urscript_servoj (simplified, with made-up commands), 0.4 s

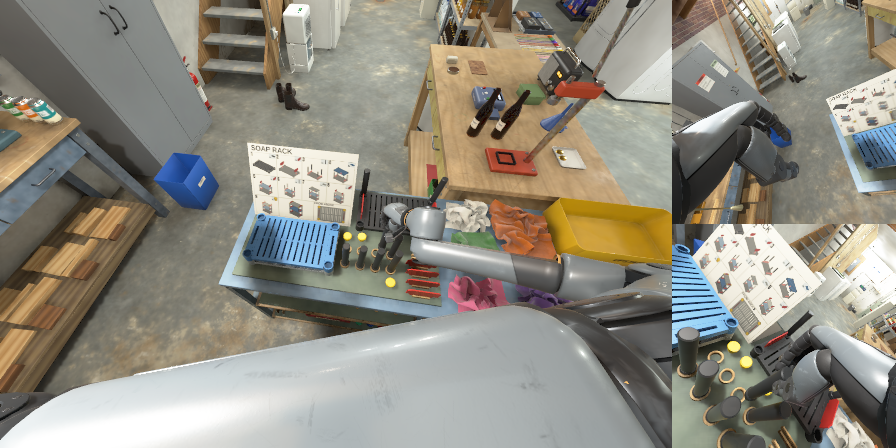R joints 6 67 -54 118 5 -44 70, 460 -242 206, 0 0 -100, 99 11 0, 15, tips 16 29 123, 25 59 125, 6 62 125, -13 40 61. L joints 24 74 25 122 79 -108 32, 466 388 700, 0 0 -100, -100 0 0, 20, tips 17 -21 123, 26 -71 125, 6 -44 75, -13 -40 67. Torso joints 917. Base. Head -10 59. Camera 117 -11 856, 51 -9 -86, -17 -99 0
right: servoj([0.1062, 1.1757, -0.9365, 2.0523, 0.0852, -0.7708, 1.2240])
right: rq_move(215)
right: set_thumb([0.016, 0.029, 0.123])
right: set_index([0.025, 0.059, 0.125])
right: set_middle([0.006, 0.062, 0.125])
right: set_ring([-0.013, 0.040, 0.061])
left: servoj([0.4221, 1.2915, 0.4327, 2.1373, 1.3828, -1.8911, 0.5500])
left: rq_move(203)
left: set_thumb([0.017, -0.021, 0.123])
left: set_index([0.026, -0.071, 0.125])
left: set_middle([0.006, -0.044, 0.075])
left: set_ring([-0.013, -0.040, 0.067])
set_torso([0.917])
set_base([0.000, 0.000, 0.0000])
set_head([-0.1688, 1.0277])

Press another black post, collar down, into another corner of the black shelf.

right: servoj([0.0832, 1.3087, -0.8302, 2.0024, 0.2271, -0.6982, 1.2605])
right: rq_move(254)
right: set_thumb([0.021, 0.063, 0.108])
right: set_index([0.023, 0.040, 0.116])
right: set_middle([0.006, 0.044, 0.116])
right: set_ring([-0.013, 0.041, 0.057])
left: servoj([0.4209, 1.2908, 0.4356, 2.1390, 1.3834, -1.8927, 0.5503])
left: rq_move(202)
set_base([0.000, 0.000, -0.0001])
set_head([-0.1660, 1.0262])
